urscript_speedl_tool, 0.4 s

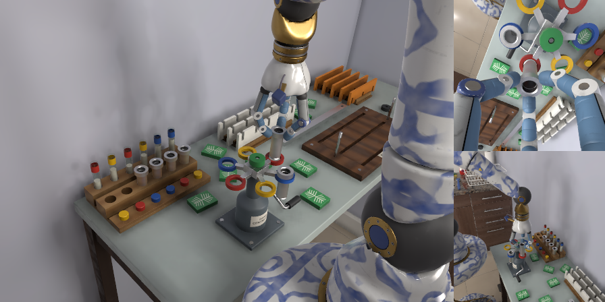R 123 425 674, 1 100 0, -71 0 71, 26, tips 0 -21 147, 19 11 147, -18 10 146. Base. Camera 653, 3 58 81, 100 -5 0

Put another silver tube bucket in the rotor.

speedl(in_tool([-0.001, 0.003, 0.091, 0.00, 0.00, 0.00]), a=5)
rq_move(236)
set_thumb([0.000, 0.000, 0.000])
set_index([0.000, 0.000, 0.000])
set_middle([0.000, 0.000, 0.000])
set_base([0.000, 0.000, 0.000])
